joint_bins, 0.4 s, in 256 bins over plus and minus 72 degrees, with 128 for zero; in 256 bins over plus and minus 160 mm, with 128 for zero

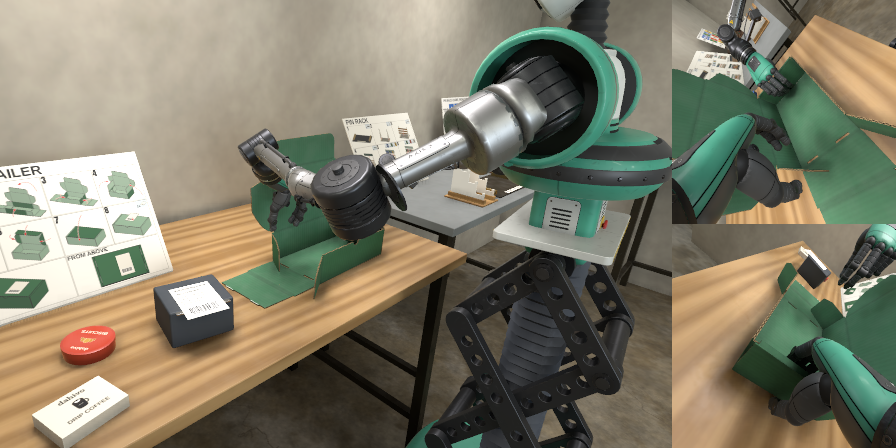R joints 42 32 -54 74 -94 61 113, 483 -90 811, 1 5 -100, 7 100 5, 32, tips 15 23 125, 21 70 125, 4 71 125, -12 71 121, -27 73 109. L joints 48 44 -47 82 90 -71 -77, 527 189 919, 22 0 -98, 6 100 1, 50, tips 15 -14 124, 24 -79 125, 7 -79 125, -10 -40 66, -22 -39 59. Torso joints 333. Base. Camera -142 920 1308, 54 -76 -36, -80 -60 6

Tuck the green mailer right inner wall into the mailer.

128 128 128 128 128 128 128 67 128 132 128 128 125 128 128 125 128 128 125 128 128 124 128 111 115 159 131 110 113 130 133 128 128 128 128 128 128 128 128 128 128 128 128 128 128 128 127 128 128 128
